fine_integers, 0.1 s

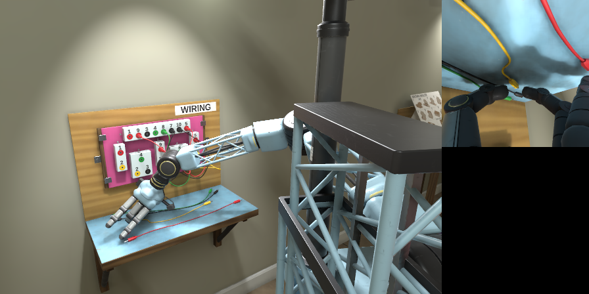R -590 646 760, -56 15 -82, -37 -93 8, 24, tips 0 -25 157, 30 125 157, 0 23 160, -30 125 156. Base. Camera -343 -390 1342, 8 95 -29, 100 -9 -1
-59035,64575,75969,-29023,5975,9361,2408,0,-2480,15745,3034,12482,15693,0,2259,16029,-3034,12517,15645,0,0,0

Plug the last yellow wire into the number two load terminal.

-58934,64747,74784,-29001,5979,9359,2446,0,-2508,15753,3034,12503,15686,0,2213,16016,-3034,12581,15564,2,0,0
